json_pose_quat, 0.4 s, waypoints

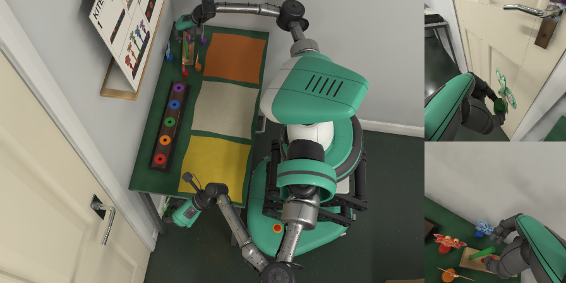R 581 -433 908, -1 0 -100, 99 -11 -1, 30, tips 15 24 124, 23 69 125, 6 69 125, -10 40 66, -22 39 59. L 516 304 883, 58 -22 -78, -37 -93 -1, 10, tips 16 -30 124, 15 -65 125, 6 -45 62, -10 -43 56, -22 -42 51. Base. Camera 278 706 2293, 8 -44 -89, -99 -14 -2
{"right": {"position": [0.581, -0.433, 0.908], "rotation": [0.003, -0.745, -0.668, 0.001], "gripper": 0.030, "thumb": [0.015, 0.024, 0.124], "index": [0.023, 0.069, 0.125], "middle": [0.006, 0.069, 0.125], "ring": [-0.010, 0.040, 0.066], "little": [-0.022, 0.039, 0.059]}, "left": {"position": [0.516, 0.304, 0.883], "rotation": [0.058, 0.928, -0.178, 0.323], "gripper": 0.010, "thumb": [0.016, -0.030, 0.124], "index": [0.015, -0.065, 0.125], "middle": [0.006, -0.045, 0.062], "ring": [-0.010, -0.043, 0.056], "little": [-0.022, -0.042, 0.051]}, "base": [0.000, 0.000, 0.000]}

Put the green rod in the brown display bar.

{"right": {"position": [0.581, -0.434, 0.867], "gripper": 0.033, "thumb": [0.015, 0.023, 0.124], "index": [0.024, 0.071, 0.125], "middle": [0.006, 0.071, 0.125], "ring": [-0.010, 0.040, 0.067], "little": [-0.021, 0.039, 0.059]}, "left": {"gripper": 0.000, "thumb": [0.016, -0.042, 0.120], "index": [0.017, -0.052, 0.122], "ring": [-0.010, -0.043, 0.055], "little": [-0.022, -0.042, 0.050]}}
